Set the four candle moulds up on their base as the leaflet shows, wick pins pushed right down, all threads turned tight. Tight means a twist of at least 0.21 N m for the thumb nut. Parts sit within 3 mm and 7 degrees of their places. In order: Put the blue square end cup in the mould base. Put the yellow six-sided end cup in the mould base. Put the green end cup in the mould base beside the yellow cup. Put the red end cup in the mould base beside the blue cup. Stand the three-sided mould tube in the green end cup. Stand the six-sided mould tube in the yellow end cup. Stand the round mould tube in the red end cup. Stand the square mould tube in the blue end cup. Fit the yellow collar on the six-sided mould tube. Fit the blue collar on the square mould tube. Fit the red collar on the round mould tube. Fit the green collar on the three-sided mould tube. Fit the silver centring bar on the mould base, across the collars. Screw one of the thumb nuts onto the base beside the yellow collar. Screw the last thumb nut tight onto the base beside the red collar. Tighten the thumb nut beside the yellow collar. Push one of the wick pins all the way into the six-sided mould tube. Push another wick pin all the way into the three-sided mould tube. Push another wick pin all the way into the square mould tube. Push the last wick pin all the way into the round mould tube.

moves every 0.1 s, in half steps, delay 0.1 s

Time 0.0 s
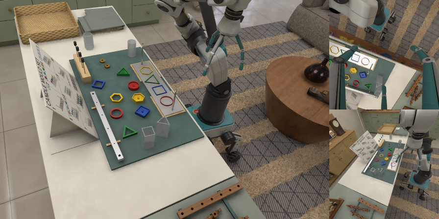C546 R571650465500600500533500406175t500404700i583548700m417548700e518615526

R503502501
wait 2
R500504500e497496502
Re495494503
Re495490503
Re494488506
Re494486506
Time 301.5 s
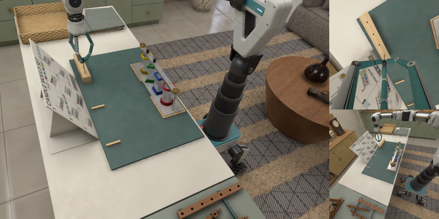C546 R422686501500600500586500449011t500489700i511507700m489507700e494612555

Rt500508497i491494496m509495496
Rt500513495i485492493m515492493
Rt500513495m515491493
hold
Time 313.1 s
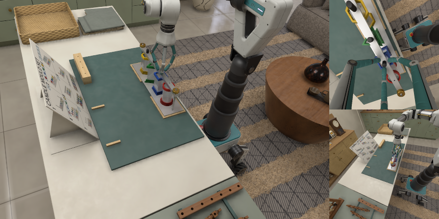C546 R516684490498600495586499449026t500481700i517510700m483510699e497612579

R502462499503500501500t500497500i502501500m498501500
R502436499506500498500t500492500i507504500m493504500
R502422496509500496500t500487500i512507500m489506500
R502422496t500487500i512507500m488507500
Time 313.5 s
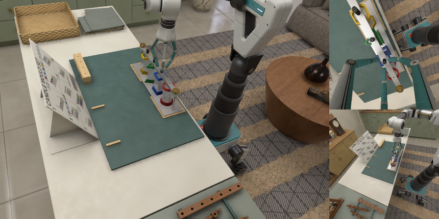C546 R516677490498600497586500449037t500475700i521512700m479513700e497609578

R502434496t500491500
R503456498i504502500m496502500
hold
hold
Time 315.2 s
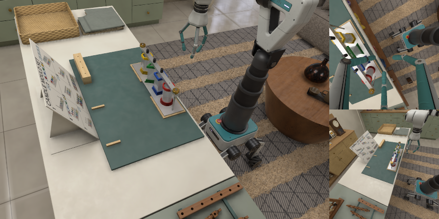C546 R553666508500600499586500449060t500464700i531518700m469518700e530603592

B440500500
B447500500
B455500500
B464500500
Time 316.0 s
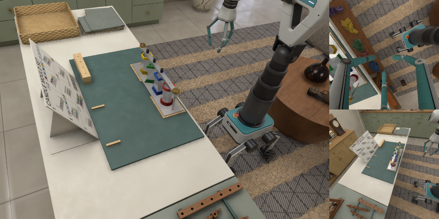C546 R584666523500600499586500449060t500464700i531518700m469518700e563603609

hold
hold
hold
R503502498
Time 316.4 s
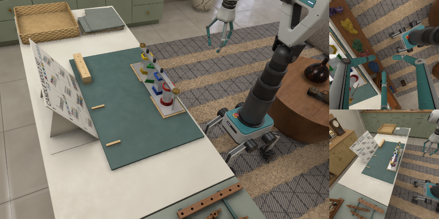C546 R583666523500600500586500449060t500464700i531518700m469518700e563603609

hold
hold
hold
B500501500
B501506500
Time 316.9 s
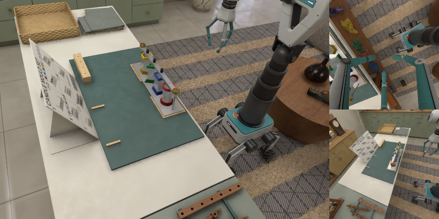C546 R583667523500600500586500449060t500464700i531518700m469518700e563603609

B502516500
B503527500
B505538500
B506547499
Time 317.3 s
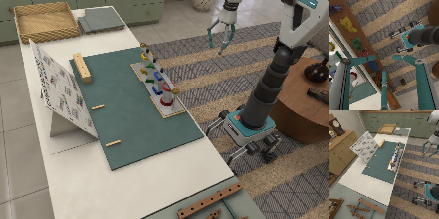C546 R585667516501600499586499449060t500464700i531518700m469518700e565603602

R506500491 B507554499
B507559500
B508563500
B508565500
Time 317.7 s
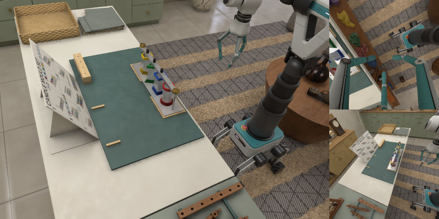C546 R594666492500600500586500449060t500464700i531518700m469518700e572603579

B509566499
B509565499
B508563500
B507559500
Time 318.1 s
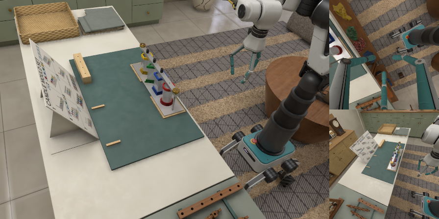C546 R603666465500600500586500449060t500464700i531518700m469518700e582603553

B507553500
B506545500
B505537500
B503527500
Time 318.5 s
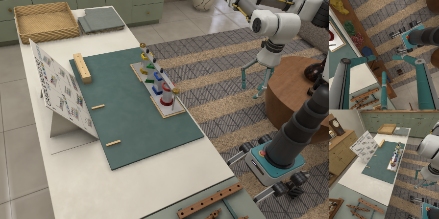C546 R611666444500600500586500449060t500464700i531518700m469518700e590603533

B502516500
hold
hold
hold
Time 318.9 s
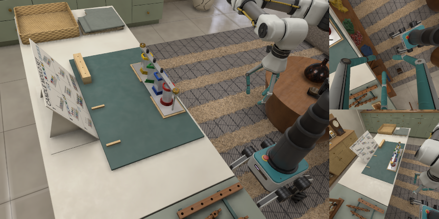C546 R613666438500600500586500449060t500464700i531518700m469518700e593603526

hold
hold
hold
hold
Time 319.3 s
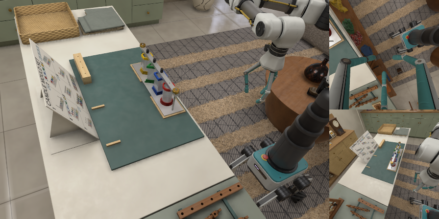C546 R612667440500600500586499449060t500464700i531518700m469518700e592603526

hold
hold
hold
R501522502500484500500t500504500i497498500m503498500
R501542504500468500500t500509500i492495500m508495500
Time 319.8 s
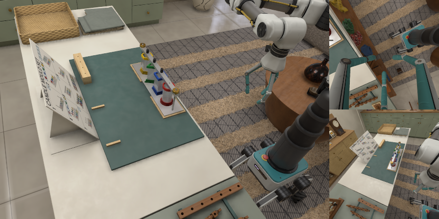C546 R612666439500600500586500449060t500464700i531518700m469518700e592603524

R500558507500456500500t500512500i489494500m511494500
R498562508498452501500t500502500i498499500m501499500
R499564510498450501500t500506498i492496498m507496498
R499566510499448503500t500503500i497498500m502499500
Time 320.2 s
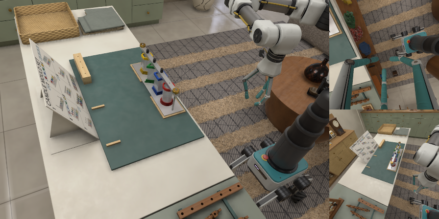C546 R612674440501600500594499466039t500474700i522513700m478513700e593607526

R501566512501448502500t500504499i495497499m505497499
R499566513501448502500t500509498i489493497m512493497
R498566511500448500500t500499500i500499500m500500501
R498566511500448500500t500505500i494496499m506497499
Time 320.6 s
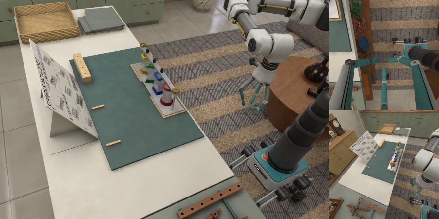C546 R611684442500600500600500494027t500479698i516509698m483510698e593612528

R499568513500450500500t500497502i506504502m495503502
R497566514500450500500e508516519
R497568514500450500500
R494566513498448501500
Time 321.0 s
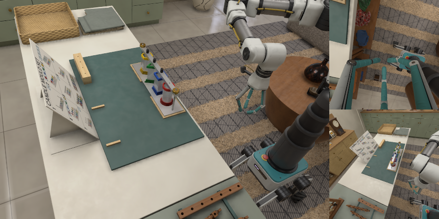C546 R611695444501600500597499522027t500480699i517510699m483510699e594616530

R496568512498448501500
R497568514498448501500
R497568514500450500500
R496568515501450502500
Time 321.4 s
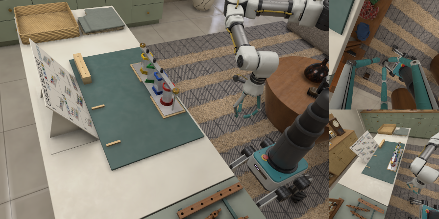C546 R610705446501600500587500549030t500479700i519511699m482510699e595620533

R496568515501450502500
R496568515498448501500
R496570515500448500500
R494568513498448501500e506512508
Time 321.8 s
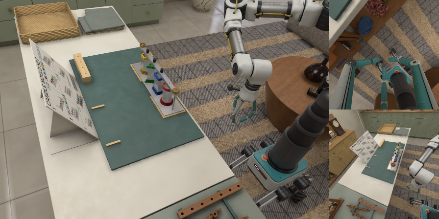C546 R609716449500600500570500571030t500479700i519511699m482510699e597624534

R496570515500450500500e504510507
R494570513500450500500
R494570513500450500500
R494570513498448501500
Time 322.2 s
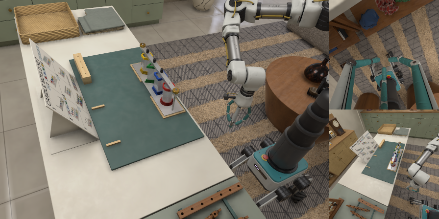C546 R607727451501600500548500588030t500479700i519511699m482510699e597626534

R494570513498448501500
R494570513498448501500
R496572512501448502500
R495572511501448502500
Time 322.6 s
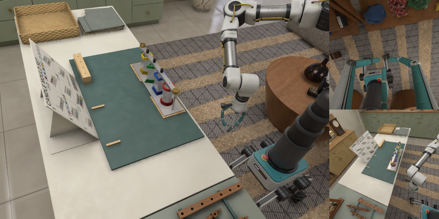C546 R606738453501600500521500598030t500479700i519511699m482510699e598630534

R493572512501450502500
R493572512498450501500
R493572512498450501500
R494574509500448500500e501516487
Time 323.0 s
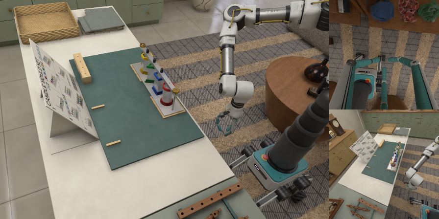C546 R605749455500600500493500600030t500479700i519511699m482510699e598634532

R493574507500448500500e500518481
R493574507500448500500e501520480
R493574507498450501500e502522482
R494574506498450501500
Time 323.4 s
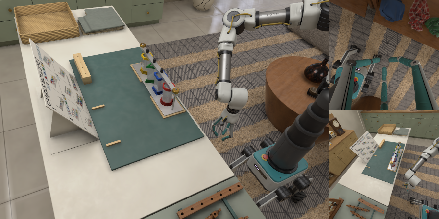C546 R604761457501600500465500594030t500479700i519511699m482510699e599638528

R494574506498450501500
R493574504500448500500
R492574503501448502500
R492576503501448502500
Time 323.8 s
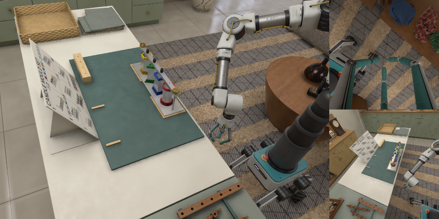C546 R602772458501600500440501580030t500479700i519511699m482510699e599642524

R492576503499450503500
R494570502498454501500
R496550501498468501500
R499528498500482500500
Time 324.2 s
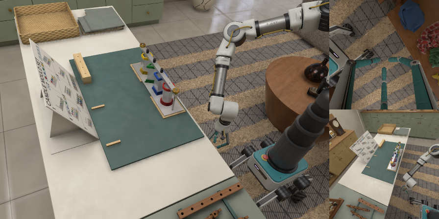C546 R601784458500600500421500561030t500479700i519511699m482510699e601648519

R500512500
hold
hold
hold
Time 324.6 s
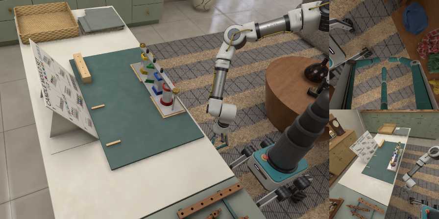C546 R600788458500600500416500554030t500479700i519511699m482510699e602650518

hold
R502504499
R503512501e498510508
R503522501e501524512
R503534501e500536514
R503542501e498546516
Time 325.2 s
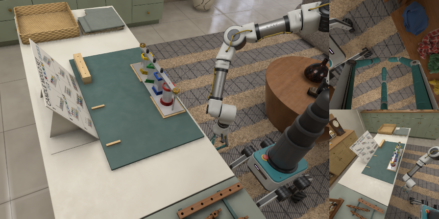C546 R601789458500600500416500554030t500479700i519511699m482510699e602652518

R503552501e497556514
R504562502e497564514
R503572501e498570511
R503570501500500500500e497570509
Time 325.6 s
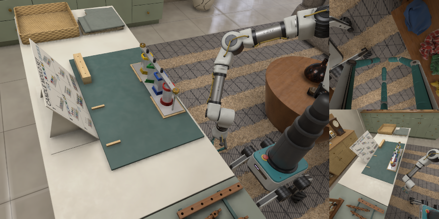C546 R601797458501600500416500554030t500479700i519511699m482510699e602661519

R503566501e494564509
R502558499e492560510
R504558499e489558509
R504558499e489560509
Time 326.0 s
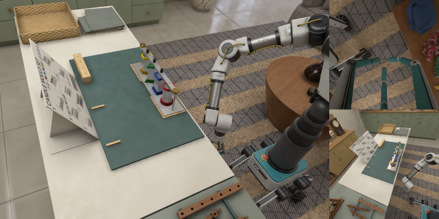C546 R601808459501600500416500554030t500479700i519511699m482510699e601672520

R503558501500500500500e488558510
R501558502e488560510
R503558501e488560510
R503560501e488562510
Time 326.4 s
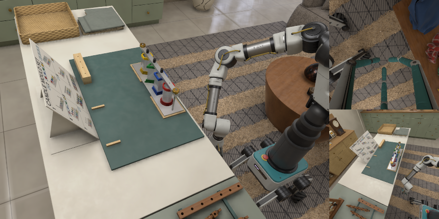C546 R602817459501600500416501554030t500479700i519511699m482510699e600682521

R503558501502500499500e488562510
R503556501e486560512
R503560501e488562510
R503560501e486560512
